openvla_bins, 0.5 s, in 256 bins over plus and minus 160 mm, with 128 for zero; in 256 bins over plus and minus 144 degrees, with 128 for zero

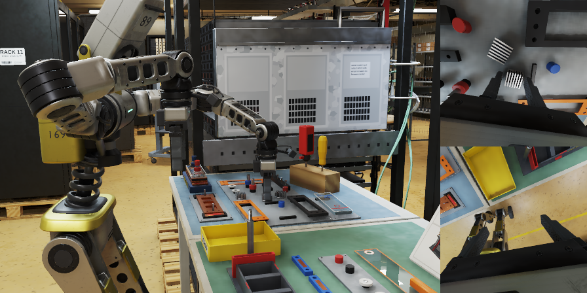R -91 29 961, 2 98 17, 2 17 -98, 110. L 154 157 1413, 2 98 17, -3 17 -98, 46. Base. Camera 424, -2 -98 -17

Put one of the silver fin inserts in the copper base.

128 128 128 128 128 128 255 128 125 127 128 128 128 0 128 128 128
